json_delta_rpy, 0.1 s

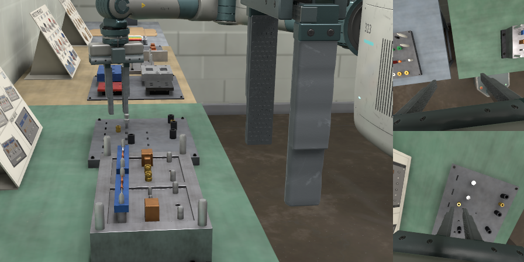R 591 -468 65, -1 0 -100, -99 -16 1, 25. L 446 503 278, 0 0 -100, 0 -100 0, 128. Base. Camera 570 937 435, -12 -95 -29, -99 12 1

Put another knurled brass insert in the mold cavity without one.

{"right": {"position": {"x": 0.1, "y": -0.6, "z": -4.0}}}
